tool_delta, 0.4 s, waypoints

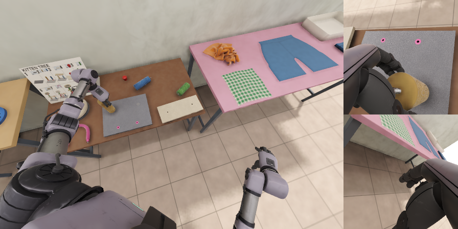R 490 711 31, 24 97 5, 43 -15 89, 96, tips 15 -12 123, 26 105 124, 5 106 125, -16 106 122, -40 102 103. L -499 725 415, -33 94 12, -79 -34 50, 69, tips 15 -5 124, 24 -89 125, 5 -89 125, -12 -42 58, -27 -39 53. Base. Head 28 67. Camera 1571, 0 92 40, 100 0 0

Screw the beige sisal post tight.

R500500500t500500500i500500500m500500500r500500500l500500500 L500501501506536401501t500500500i500500500m500500500r500502507l500502506 B500500500
